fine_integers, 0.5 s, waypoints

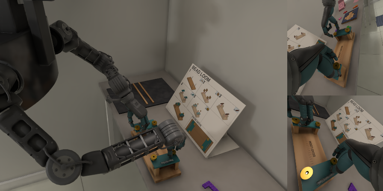R 615 -61 95, 0 -1 -100, 35 94 -1, 36, tips 15 21 124, 24 72 126, 6 72 125, -10 40 66. L 440 71 96, -1 0 -100, -94 34 1, 36, tips 15 -21 124, 24 -72 126, 6 -72 125, -10 -40 66. Base. Camera 586 -791 866, -11 82 -56, 99 14 0
61451,-6061,9501,5506,30876,-98,3635,1518,2101,12433,2373,7237,12571,631,7235,12507,-998,4018,6571,44025,7121,9633,17969,-25685,-65,3613,1523,-2109,12424,2416,-7242,12558,606,-7204,12505,-1029,-4003,6624,0,0,0

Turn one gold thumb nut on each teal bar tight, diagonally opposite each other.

61562,-5983,9614,-3770,31145,-30,3638,1477,2140,12441,2425,7266,12579,632,7228,12510,-996,4018,6581,44070,7162,9683,24743,-19367,-162,3610,1516,-2121,12424,2426,-7250,12563,608,-7209,12502,-1029,-4002,6634,2,0,0
